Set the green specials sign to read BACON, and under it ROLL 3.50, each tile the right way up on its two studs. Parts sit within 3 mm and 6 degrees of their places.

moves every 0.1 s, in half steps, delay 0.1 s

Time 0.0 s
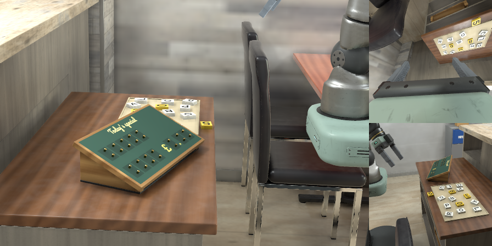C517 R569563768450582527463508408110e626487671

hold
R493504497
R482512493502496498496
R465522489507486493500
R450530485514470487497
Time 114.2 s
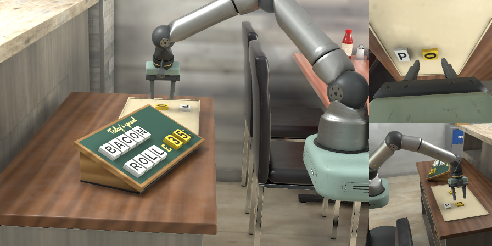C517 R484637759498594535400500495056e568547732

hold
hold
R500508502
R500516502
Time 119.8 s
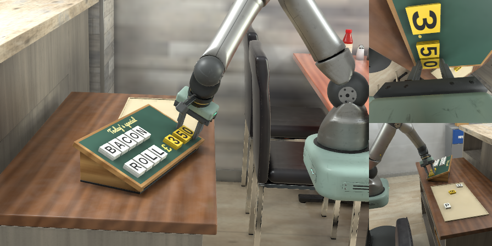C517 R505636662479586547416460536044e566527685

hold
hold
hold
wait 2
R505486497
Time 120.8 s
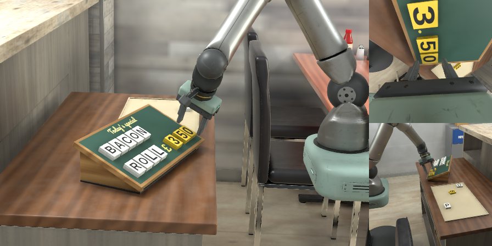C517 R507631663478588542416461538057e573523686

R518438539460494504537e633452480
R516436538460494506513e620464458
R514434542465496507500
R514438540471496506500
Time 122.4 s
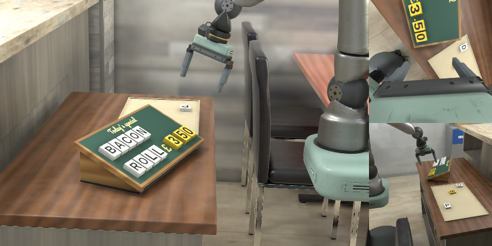C517 R514605678470595496415475547110e613511673

hold
hold
hold
hold
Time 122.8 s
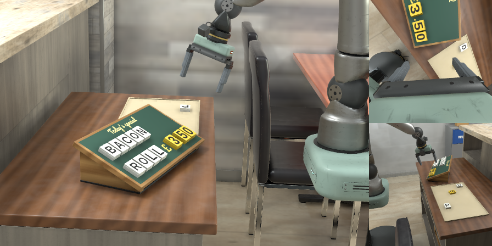C517 R514605678470595496415475547110e613511673

done
